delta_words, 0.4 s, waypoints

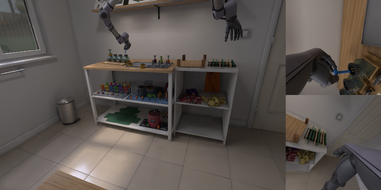R 626 75 1180, 0 100 0, 78 0 63, 96, tips 15 -12 123, 26 105 124, 5 106 125, -16 106 122, -40 102 103. L -220 164 1955, -53 69 49, -68 0 -73, 17, tips 14 -32 124, 22 -65 125, 5 -62 126, -12 -42 57, -28 -39 52. Base. Camera 1206, -2 37 93, 100 6 0

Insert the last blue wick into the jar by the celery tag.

L left 2 down 5 tipaway 5 tipright 3 close 15t501494499i500505499m500502499r500500500l500500500
